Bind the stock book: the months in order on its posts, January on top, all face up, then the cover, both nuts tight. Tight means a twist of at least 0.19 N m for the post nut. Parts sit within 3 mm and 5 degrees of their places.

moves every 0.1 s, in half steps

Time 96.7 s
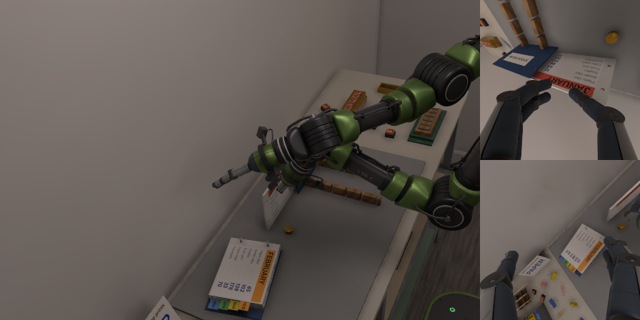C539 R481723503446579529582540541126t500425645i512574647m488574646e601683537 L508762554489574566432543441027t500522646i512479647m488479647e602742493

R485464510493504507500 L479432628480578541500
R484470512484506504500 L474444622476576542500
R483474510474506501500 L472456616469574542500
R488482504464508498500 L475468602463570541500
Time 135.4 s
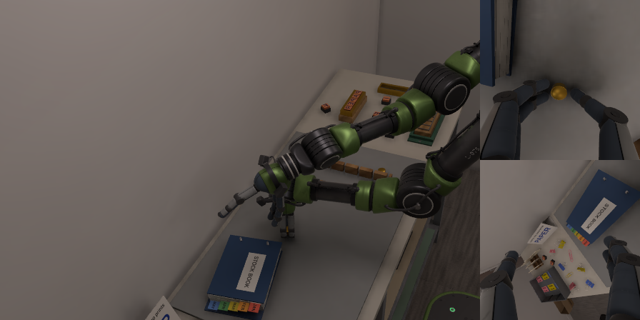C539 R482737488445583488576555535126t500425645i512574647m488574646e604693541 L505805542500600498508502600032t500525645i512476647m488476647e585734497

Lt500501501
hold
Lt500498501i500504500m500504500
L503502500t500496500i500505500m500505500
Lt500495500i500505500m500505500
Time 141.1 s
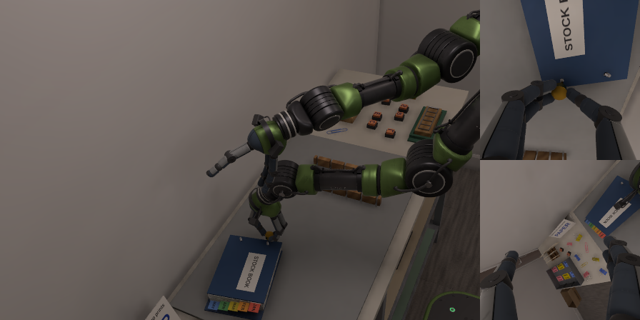C539 R480704485439578485571562533126t500425645i512574647m488574646e604670540 L491790523503600498414503551014t500517645i512486645m488486646e587714493

L494508495
L494512492
L497514495
L500512497
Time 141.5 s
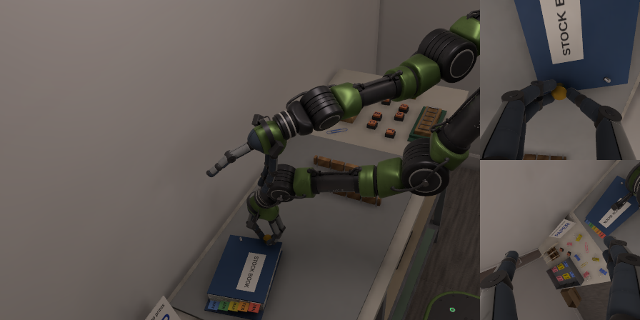C539 R480704485439578485571562533126t500425645i512574647m488574646e604670540 L490793522503600498414503552014t500517645i512486645m488486646e584712493

L503510500
L503510500
L503508500
L501504502
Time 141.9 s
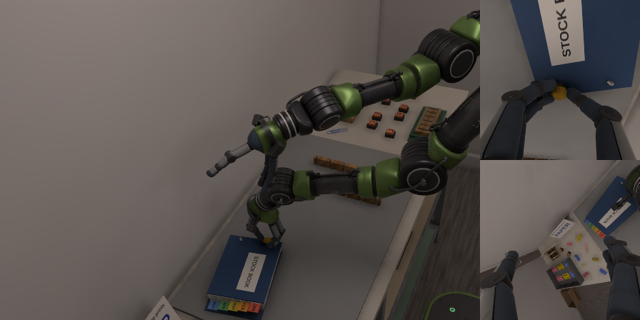C539 R480704485439578485571562533126t500425645i512574647m488574646e604670540 L490795522503600498414503551014t500517645i512486645m488486646e584712493

hold
hold
L512500499t500491497i500508497
L522500496
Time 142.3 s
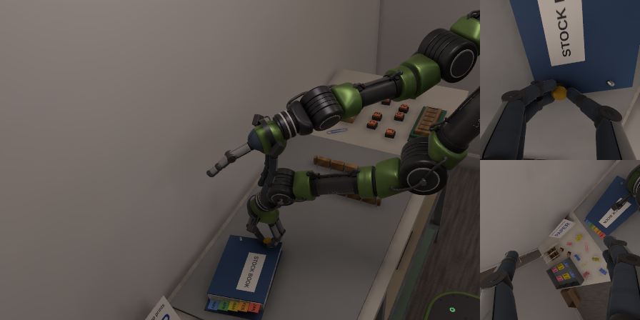C539 R480704485439578485571562533126t500425645i512574647m488574646e604670540 L490795522502600498414503551014t500517645i512487645m488486646e583712493

L537500490
L552500487i500507498
L562500483
L566500482
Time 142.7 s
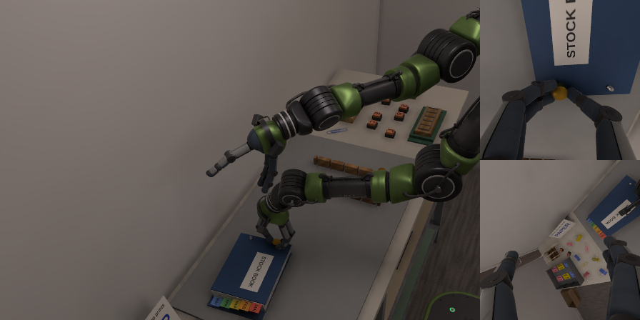C539 R480704485439578485571562533126t500425645i512574647m488574646e604670540 L498795520502600498414503552014t500518645i512487645m488486646e592716491

L568500481
L568500481
L564500483
L558500485t500490497i500505498
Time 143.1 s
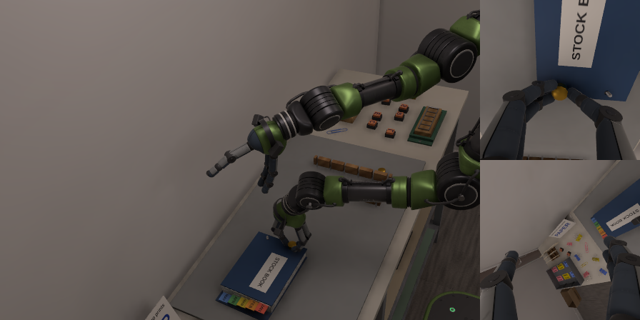C539 R480704485439578485571562533126t500425645i512574647m488574646e604670540 L507795517502600498415503552015t500518645i512488645m488486646e603720488

L545500490
L530500493
hold
L509500499
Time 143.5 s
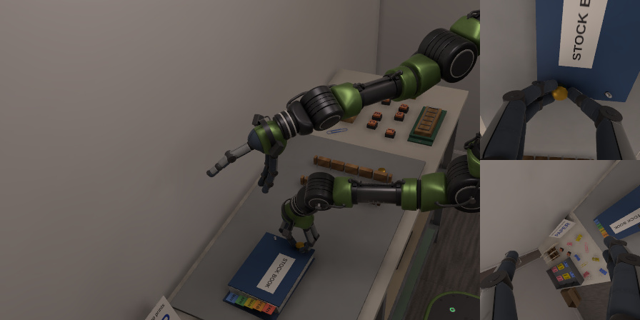C539 R480704485439578485571562533126t500425645i512574647m488574646e604670540 L512795515502600498415503552015t500519645i512488645m488486646e609722487

hold
hold
Lt500490497i500503499m500507498
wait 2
L501500504500510500500t500485494i500507497m500511496
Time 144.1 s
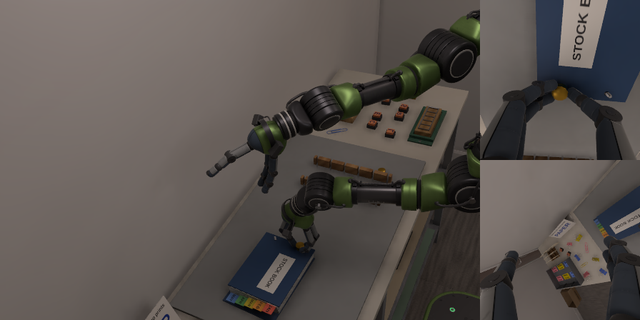C539 R480704485439578485571562533126t500425645i512574647m488574646e604670540 L512795515502600498415503552015t500519645i512488645m488486646e609722487

L497500510500522500500t500482492i500510496m500513494
L497500510500540500500t500481492m500514494
L498498511500558500500i500513495m500515494
L500498510500582500500t500482493i500514494m500516494
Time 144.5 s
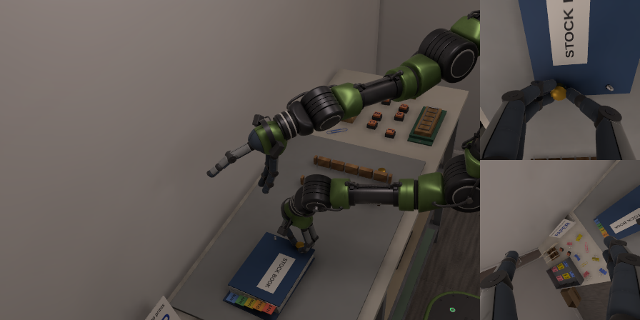C539 R480704485439578485571562533126t500425645i512574647m488574646e604670540 L512795516502600498427503569013t500516644i512486646m488486646e606721487

L503498510500602500500i500515494
L504498509500614500500t500483493
L507498507500616500500m500516493
L509498506502616499500
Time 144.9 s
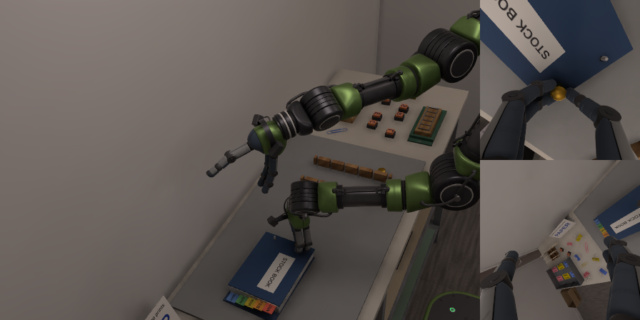C539 R480704485439578485571562533126t500425645i512574647m488574646e604670540 L512795517500600495483505598013t500516644i512486646m488485646e598719487

L511498505502616499500t500485494
L511498502502618499500
L511498502502618499500
L513498501500618497500
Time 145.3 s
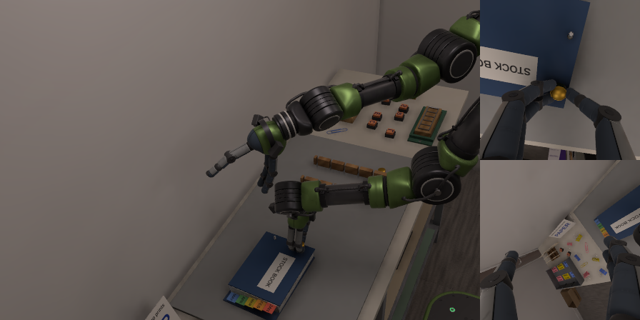C539 R480705485439578485571562533126t500425645i512574647m488574646e604670540 L513796517497600497550504586013t500516644i512486646m488486646e588715489

L513498498499618498500
L512498496499618498500
L511498495499618498500
L510498493498616497500
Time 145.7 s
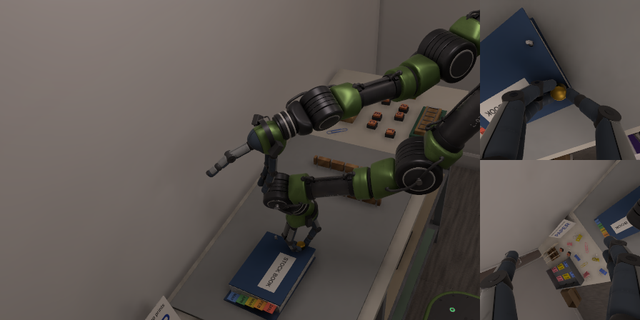C539 R480704485439578485571562533126t500425645i512574647m488574646e604670540 L514796517495600499594505532013t500516644i512486646m488486646e580710493

L507498493499616498500
L504498492499616498500
L504498492497616500500
L501498492497616500500t500485494i500514494m500515494
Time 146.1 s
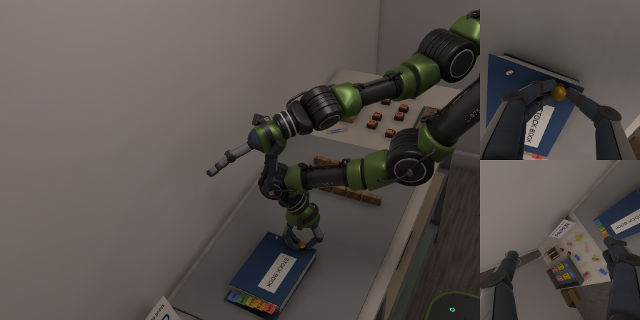C539 R480704485439578485571562533126t500425645i512574647m488574646e604670540 L514796516496600502593504463013t500516644i512486646m488486646e578708497

L500498493498616501500
L497498492498616501500
L495498493498616501500
L494498495498616501500
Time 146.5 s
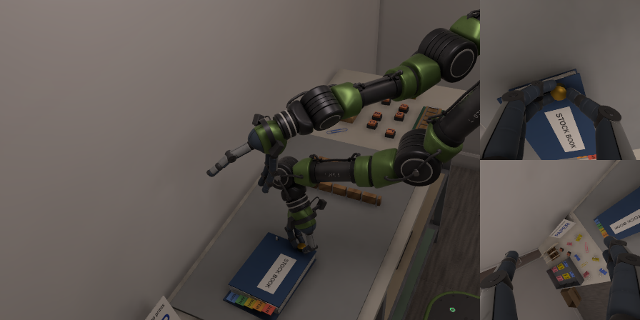C539 R480704485439578485571562533126t500425645i512574647m488574646e604670540 L514796514498600504547504412013t500516644i512486646m488486646e583711499

L493498497498616501500
L493498500498616501500
L494498502500616503500
L492498503500616503500
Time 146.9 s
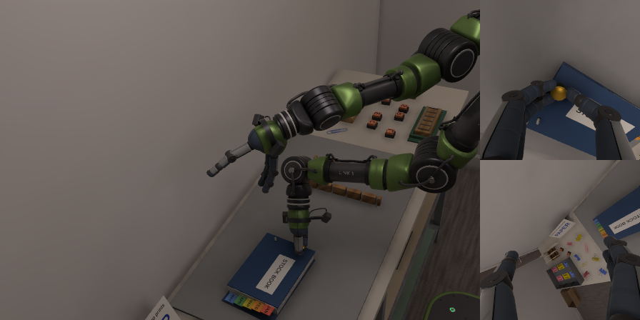C539 R480704485439578485571562533126t500425645i512574647m488574646e604669540 L512796514501600504479504402013t500516644i512486645m488486646e593716497

L493498505500616503500
L495498506500616503500
L497498507500616503500
L499498508501616502500
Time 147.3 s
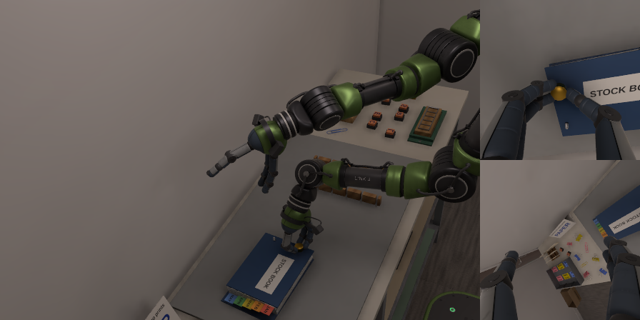C539 R480704485439578485571562533126t500425645i512574647m488574646e604669540 L511796515503600502420504440013t500516644i512486645m488486646e602719492

L499498508501612502500
L500498507500594503500
L503498505500570503500
L502498503500540503500
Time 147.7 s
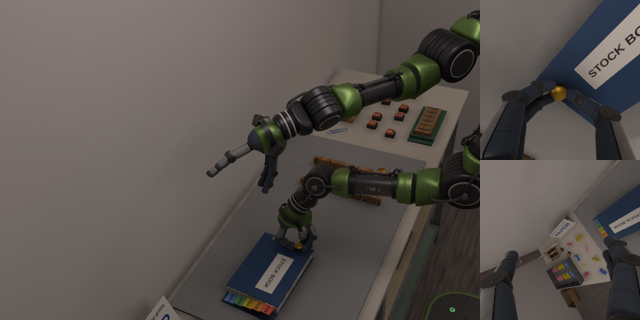C539 R480704485439578485571562533126t500425645i512574647m488574646e604670540 L511796515503600500400503494013t500516645i512486645m488486646e607721489

hold
hold
hold
hold
Lt500492497i500507497m500507497
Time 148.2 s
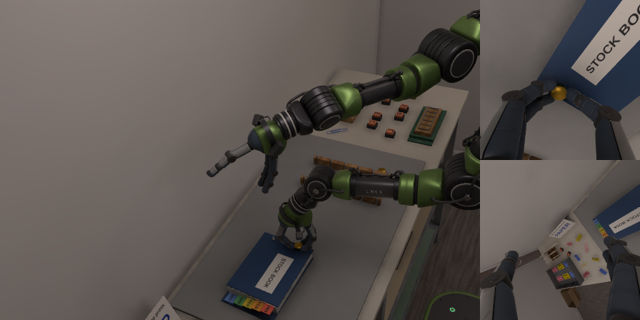C539 R480704485439578485571562533126t500425645i512574647m488574646e604670540 L511796516503600500400503502013t500516645i512486645m488486646e608721489

L504498502500494500500t500501500i500501500m500501500
L501496502500478500500t500501500i500499500m500499500
L497492500500456500500t500502500i500497500m500497500
L493490497500422497500t500503500i500496500m500496500
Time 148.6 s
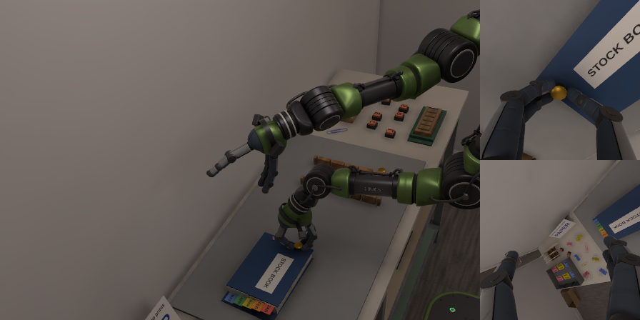C539 R480704485439578485571562533126t500425645i512574647m488574646e604670540 L511795515503600501401503486019t500519645i512484646m488483646e607721489

L494488495500392497500t500506500i500493500m500494500
L497490495500370500500t500505500i500493500m500494500
L503494493498360501500i500494500m500495500
L507496493498356501500m500498500
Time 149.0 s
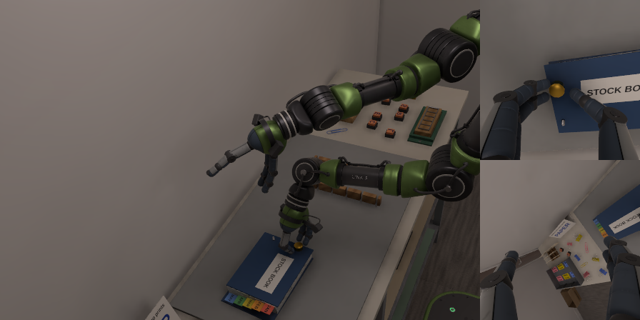C539 R480704485439578485571562533126t500425645i512574647m488574646e604670540 L510794515502600505438505422031t500524645i512476646m488476646e600719494

L508496494497358500500i500499500
L509496496497358500500
L510496497498358497500
L512496499499358498500
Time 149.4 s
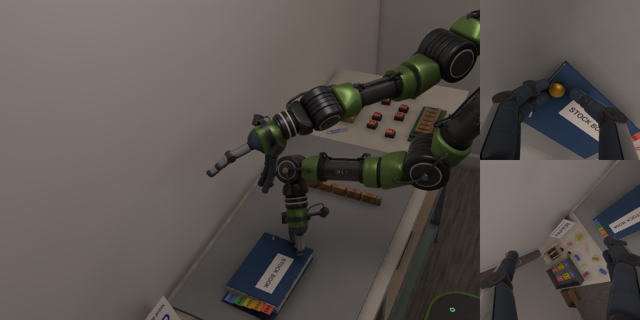C539 R480704485439578485571562533126t500425645i512574647m488574646e604670540 L511794514498600505519505402031t500524645i512475646m488476646e588713498

L511496502499358498500
L511496505499360498500
L509496506500360497500
L509496506500360497500
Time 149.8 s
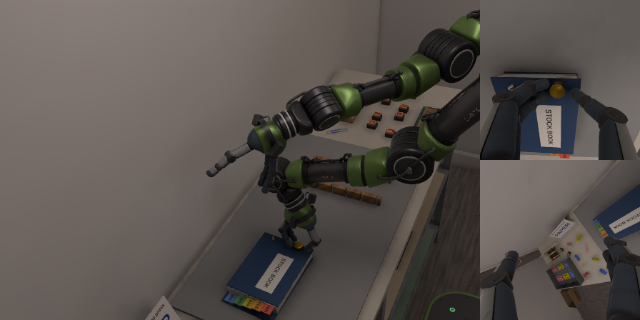C539 R480704485439578485571562533126t500425645i512574647m488574646e604670540 L512794515496600502587505450031t500524645i512476646m488476646e578708499

L507496507500358497500
L506496508502358499500
L504496509502360499500
L501498509502360499500
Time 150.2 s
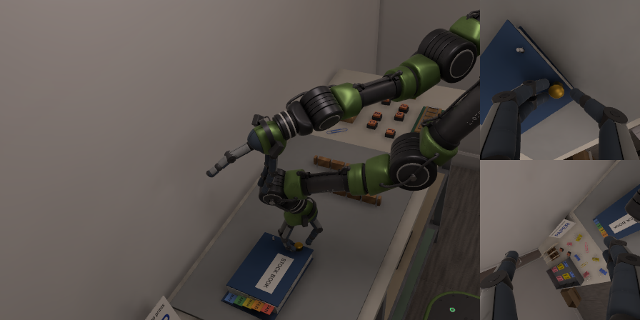C539 R480704485439578485571562533126t500425645i512574647m488574646e604670540 L513794516496600499594504533031t500524645i512476646m488476646e578708494

L499496508502360499500
L497498507500358500500
L496498505500358500500
L496498505501358502500
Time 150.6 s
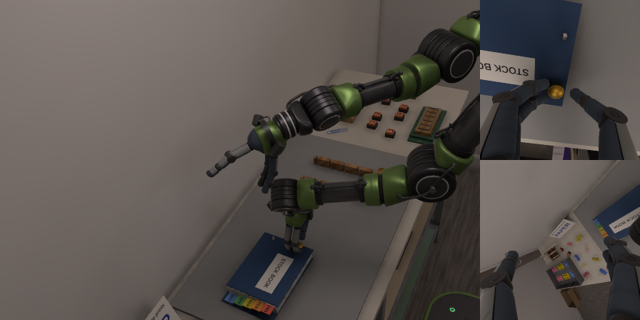C539 R480704485439578485571562533126t500425645i512574647m488574646e604670540 L511794517499600496537504593031t500524645i512476646m488476646e587714489

L495498503501360502500
L496498501501360502500
L496498498501360502500
L497500495501364502500
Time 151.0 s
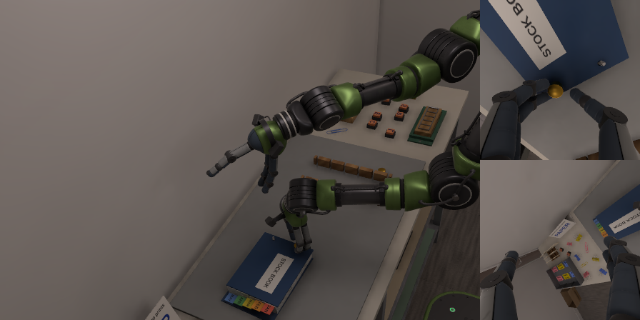C539 R480704485439578485571562533126t500425645i512574647m488574646e604670540 L510794517503600497454504589031t500524645i512476646m488476646e599719488

L498502494500372503500
L500504497501402504500
L502506499501444504500
hold
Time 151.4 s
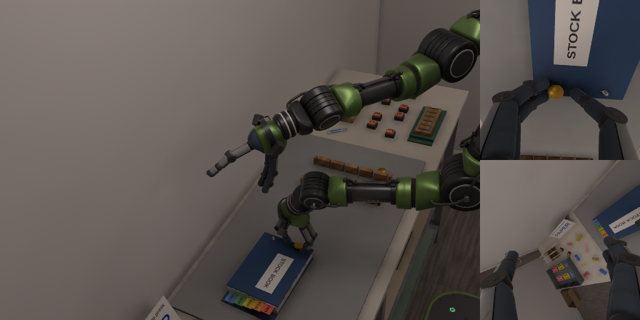C539 R480704485439578485571562533126t500425645i512574647m488574646e604670540 L510795517503600499415503553031t500524645i512476646m488476646e606721488

hold
hold
hold
Lt500492500i500508500m500509500
L504500499t500499500i500501500m500502500
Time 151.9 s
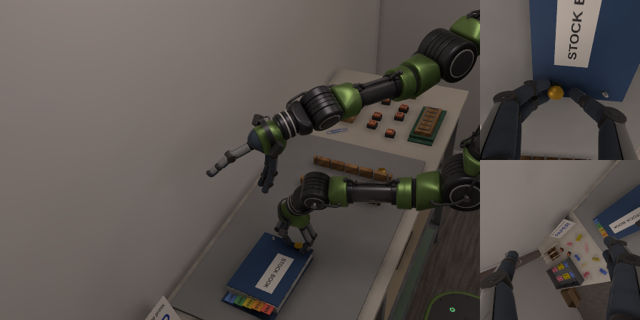C539 R480704485439578485571562533126t500425645i512574647m488574646e604670540 L510796516502600499415503552025t500521645i512478646m488479647e606721488

Lt500491497i500507498m500507498
Lt500486494i500511496m500512495
Lt500481492i500515495m500515494
Lt500486494
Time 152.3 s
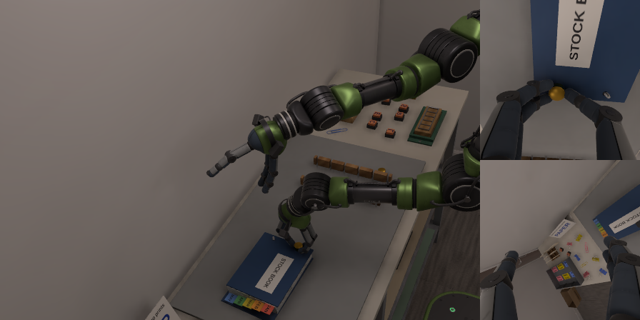C539 R480704485439578485571562533126t500425645i512574647m488574646e604670540 L510796516503600498415503552015t500514642i512482645m488482645e606721487

Lt500486494i500514495m500515495
L501496502
hold
hold
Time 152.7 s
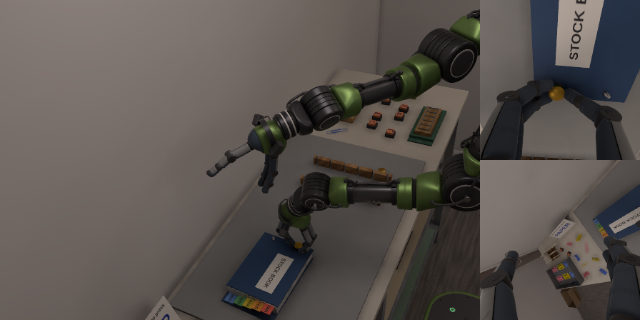C539 R480704485439578485571562533126t500425645i512574647m488574646e604670540 L510796516503600498415503552014t500514642i512482645m488483645e606721487

L500498503500504500500
L500496503500512500500
L501496504500526500500
L501496504500540500500
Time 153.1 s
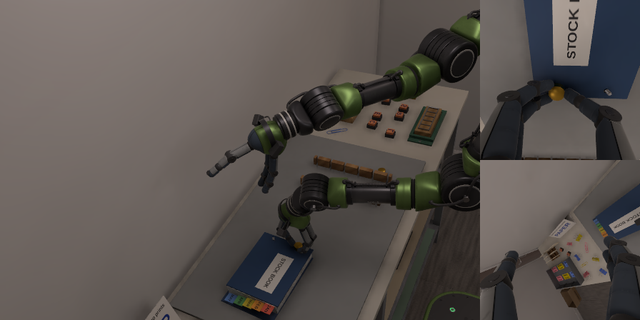C539 R480704485439578485571562533126t500425645i512574647m488574646e604670540 L510796516503600498420504560014t500514642i512483645m488483645e605721487

L503496505500558500500
L505496507500574500500
L506496505501592502500
L507496507501606502500
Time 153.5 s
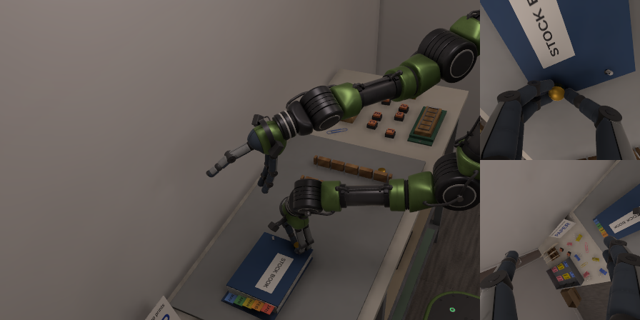C539 R480704485439578485571562533126t500425645i512574647m488574646e604670540 L510796517502600497448504586014t500514642i512483645m488483645e602720487

L509496506501614502500
L511496505500618500500
L511496502500620500500
L513496501500620500500
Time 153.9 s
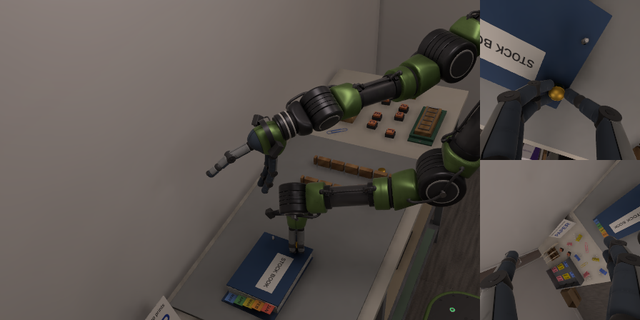C539 R480705485439578485571562533126t500425645i512574647m488574646e604670540 L511796517498600496525504597014t500514642i512483645m488483645e592716488

L513496498502620499500
L513496498500620497500
L512496496499618498500
L511496495499618498500
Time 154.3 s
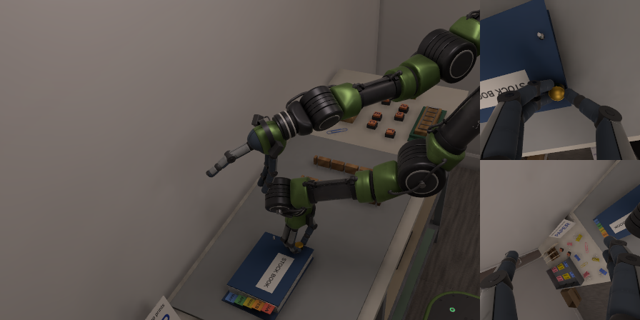C539 R480704485439578485571562533126t500425645i512574647m488574646e604670540 L513796517496600498583504556014t500514642i512483645m488483645e582711491

L510496493499618498500
L507496493499620498500
L504494492500620500500
L501496492500620500500
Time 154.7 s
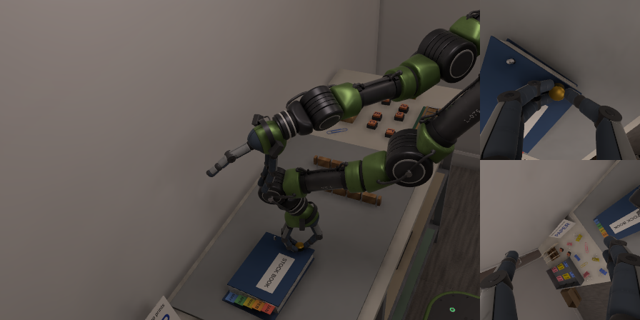C539 R480704485439578485571562533126t500425645i512574647m488574646e604670540 L513796515496600501599504486014t500514642i512483645m488483645e576707496

L501496492500618500500
L499496491498618501500
L498496494498618501500
L495494493498620501500
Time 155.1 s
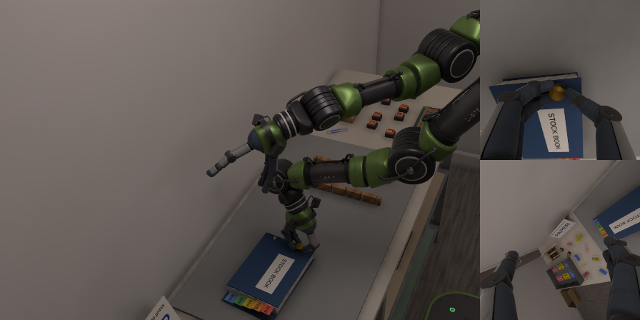C539 R480704485439578485571562533126t500425645i512574647m488574646e604670540 L513796514497600504565504424014t500514642i512483645m488484645e579708499

L495494496498620501500
L493494497498620501500
L494496499498620501500
L494496499498618501500
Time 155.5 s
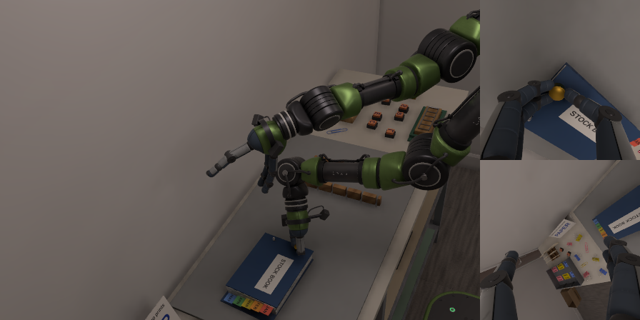C539 R480704485439578485571562533126t500425645i512574647m488574646e604670540 L511796514500600504498504400014t500514642i512483645m488483645e587713498

L496494501498618501500
L495494503498618501500
L496496505498620501500
L496496505500620503500
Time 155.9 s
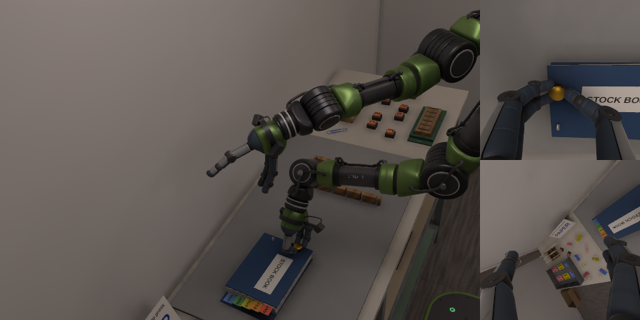C539 R480704485439578485571562533126t500425645i512574647m488574646e604670540 L510796514503600503432504426014t500514642i512483645m488483645e597718495

L497494507500620503500
L499496508501618502500
L500496507500604503500
L502496506500582503500
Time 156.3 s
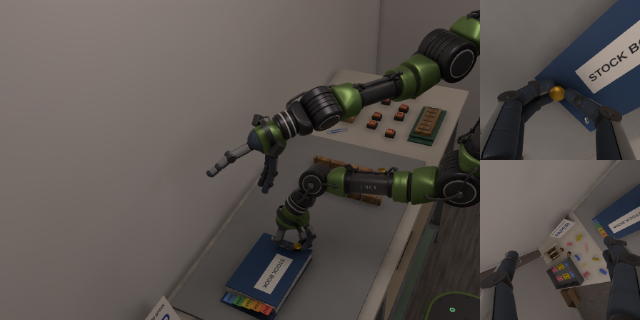C539 R480704485439578485571562533126t500425645i512574647m488574646e604670540 L510796515504600501401504485014t500514642i512483645m488484645e604720490

L503496505500552503500
L504496502501526502500
L504496502
hold
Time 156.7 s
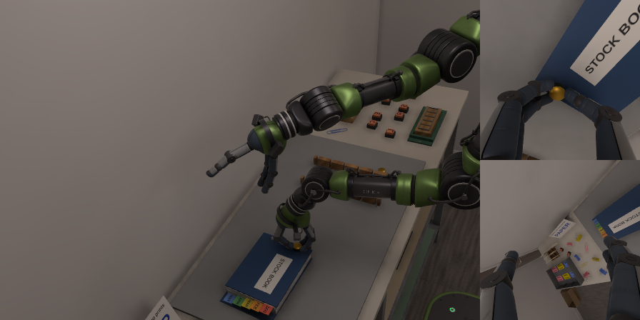C539 R480704485439578485571562533126t500425645i512574647m488574646e604670540 L510796515503600500400503502014t500514642i512483645m488484645e606721489

hold
L504496502500498500500t500490496i500509497m500510496
L504494502500494500500t500497499i500503499m500503499
L503492500500478500500t500501500i500499500m500499500
L500488500500456500500t500502500i500498500m500498500
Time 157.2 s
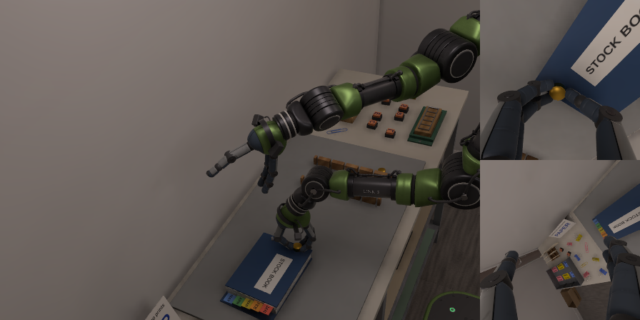C539 R480704485439578485571562533126t500425645i512574647m488574646e604670540 L510796515503600501400503498016t500516643i512482645m488483646e606721489

L500488497499422498500t500502500i500497500m500497500
L500488493499392498500
L501494492500372500500
L504496492498362501500i500501500
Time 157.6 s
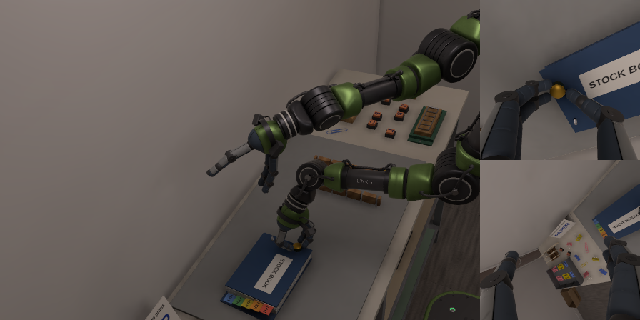C539 R480704485439578485571562533126t500425645i512574647m488574646e604670540 L510794515503600503417505444021t500518643i512480645m488480646e601719492

L508498494498360501500t500502500i500500501m500499500
L509496496497358500500i500500501
L510498497499358498500
L512498499499358498500i500500499
